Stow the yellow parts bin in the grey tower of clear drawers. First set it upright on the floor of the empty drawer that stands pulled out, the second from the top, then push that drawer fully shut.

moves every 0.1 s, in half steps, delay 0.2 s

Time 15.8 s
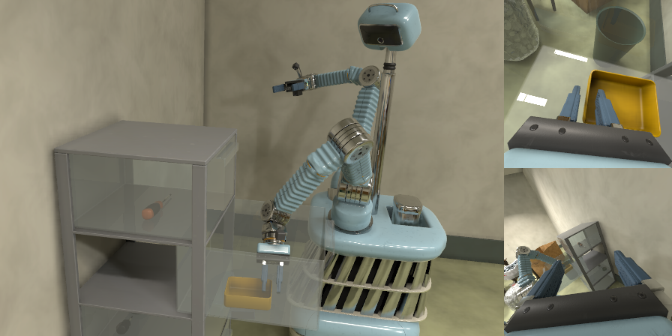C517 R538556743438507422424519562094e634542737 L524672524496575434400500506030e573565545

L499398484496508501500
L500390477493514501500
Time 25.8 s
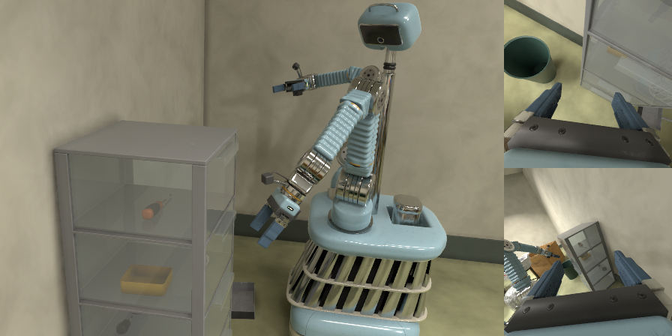C517 R538556743438507422424519562094e634542737 L513626516443581489481500598093e589539577

hold
hold
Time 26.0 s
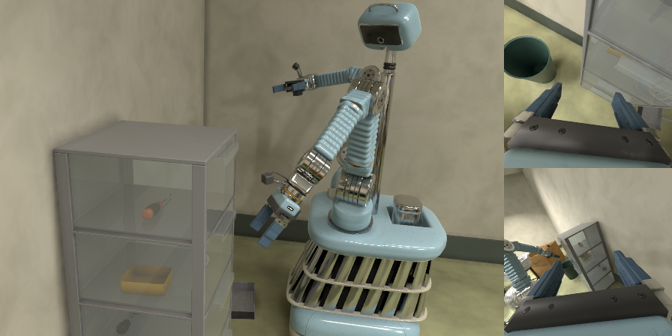C517 R538556743438507422424519562094e634541737 L513626516443581489481500598093e589539577

done
